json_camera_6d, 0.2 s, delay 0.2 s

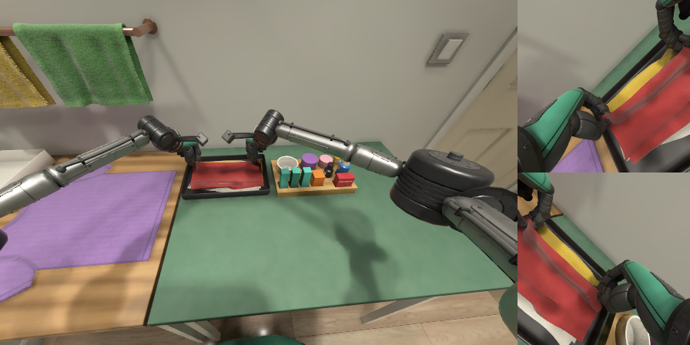R -19 -42 669, -1 72 70, -27 -68 69, 0, tips 16 43 122, 23 57 125, 5 54 123, -10 43 56, -22 42 51. L -226 -28 660, -3 72 69, -8 69 -72, 0, tips 16 -44 122, 24 -57 125, 6 -54 124, -10 -43 56, -22 -42 51. Base. Head -5 36. Camera 1280, 1 -71 -70
{"right": {"position": [-0.019, -0.042, 0.669], "rotation": [-0.964, 0.177, -0.201, -0.267, -0.675, 0.687], "gripper": 0.000, "thumb": [0.016, 0.043, 0.122], "index": [0.023, 0.057, 0.125], "middle": [0.005, 0.054, 0.123], "ring": [-0.010, 0.043, 0.056], "little": [-0.022, 0.042, 0.051]}, "left": {"position": [-0.226, -0.028, 0.660], "rotation": [0.996, 0.077, -0.043, -0.084, 0.688, -0.721], "gripper": 0.000, "thumb": [0.016, -0.044, 0.122], "index": [0.024, -0.057, 0.125], "middle": [0.006, -0.054, 0.124], "ring": [-0.010, -0.043, 0.056], "little": [-0.022, -0.042, 0.051]}, "base": [0.000, 0.000, 0.000], "head": [-0.087, 0.630]}

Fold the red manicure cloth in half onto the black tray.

{"right": {"position": [-0.019, -0.051, 0.656], "rotation": [-0.963, 0.177, -0.201, -0.267, -0.675, 0.688], "gripper": 0.000, "thumb": [0.019, 0.065, 0.111], "index": [0.021, 0.045, 0.120], "middle": [0.005, 0.046, 0.119], "ring": [-0.010, 0.044, 0.056], "little": [-0.021, 0.041, 0.052]}, "left": {"position": [-0.226, -0.042, 0.647], "rotation": [0.996, 0.078, -0.043, -0.085, 0.688, -0.721], "gripper": 0.000, "thumb": [0.019, -0.065, 0.111], "index": [0.021, -0.043, 0.120], "middle": [0.005, -0.044, 0.119], "ring": [-0.010, -0.043, 0.056], "little": [-0.021, -0.042, 0.051]}, "base": [0.000, 0.000, 0.000], "head": [-0.087, 0.628]}
